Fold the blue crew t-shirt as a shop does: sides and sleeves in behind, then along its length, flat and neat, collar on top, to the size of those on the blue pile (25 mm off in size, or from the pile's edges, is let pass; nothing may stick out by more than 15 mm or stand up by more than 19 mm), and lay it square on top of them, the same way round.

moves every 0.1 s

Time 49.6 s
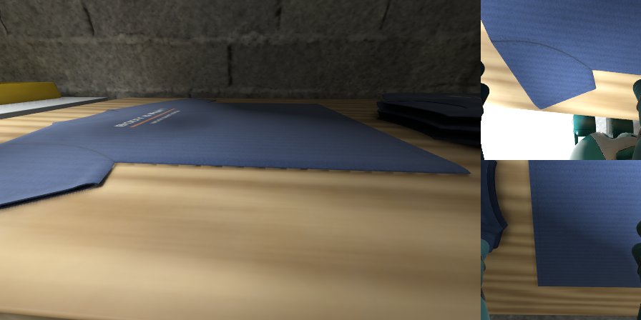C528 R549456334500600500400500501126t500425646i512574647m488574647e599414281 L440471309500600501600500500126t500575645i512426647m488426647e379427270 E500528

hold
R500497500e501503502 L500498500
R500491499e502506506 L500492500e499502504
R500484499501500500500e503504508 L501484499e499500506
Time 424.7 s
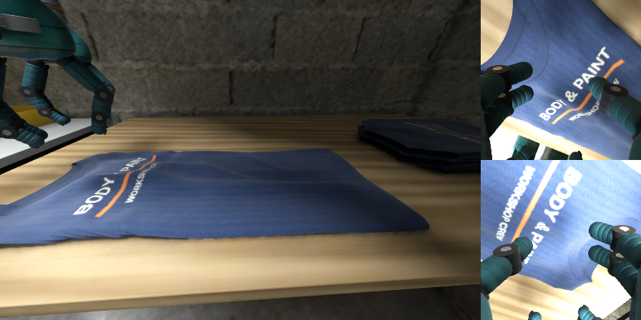C528 R438514307495600507419500442050t500466646i512533647m488533646e514460283 L420513332505600493581500558049t500534646i512467647m488467646e382466274 E500528

B482508440
B480509433
B479509428
B479509426
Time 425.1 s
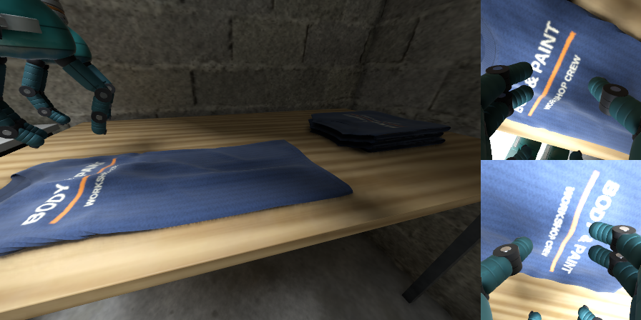C528 R438514307495600507419500442050t500466646i512533647m488533646e513460284 L420513332505600493581500558049t500534646i512467647m488467646e381466272 E500528

B479510426
B480510428
B481509433
B483507441
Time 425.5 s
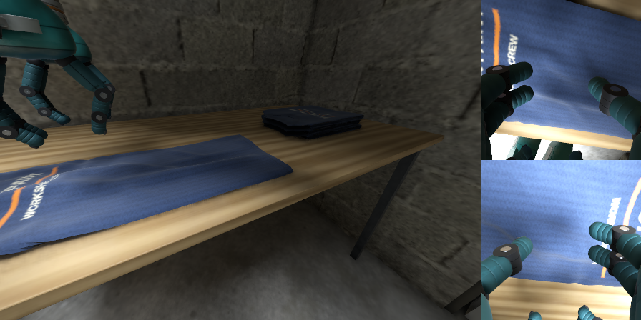C528 R438514307495600507419500442050t500466646i512533647m488533646e513461284 L420513332505600493581500558049t500534646i512467647m488467646e381466272 E500528

B485506450
B489505461
B493503474
B496501488
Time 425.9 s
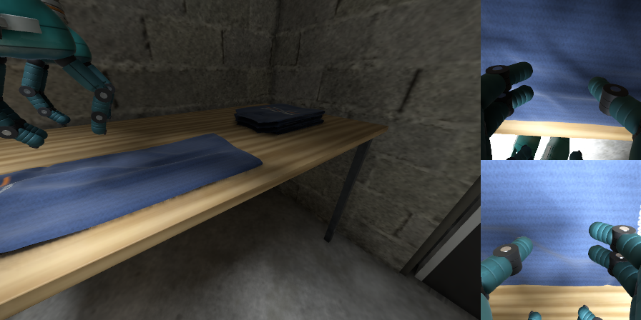C528 R438514307495600507419500442050t500466646i512533647m488533646e513461284 L420513331505600493581500558049t500534646i512467647m488467646e381466273 E500528

hold
hold
hold
hold
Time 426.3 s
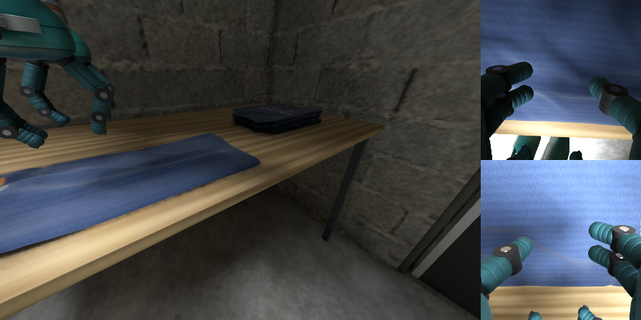C528 R438514307495600507419500442050t500466646i512533647m488533646e513460284 L420513331505600493581500558049t500534646i512467647m488467646e381466272 E500528

E504499
E523496
E553492
E586487
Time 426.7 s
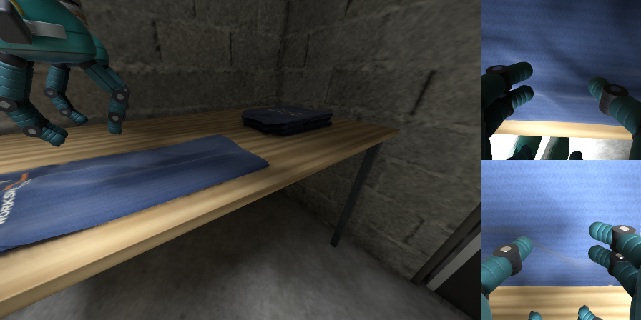C527 R442514310495600507416500446050t500466646i512533647m488533646e515461283 L426513335505600493584500554049t500534646i512467647m488467646e383466278 E503528

E609484
E616483
E604485
E574489
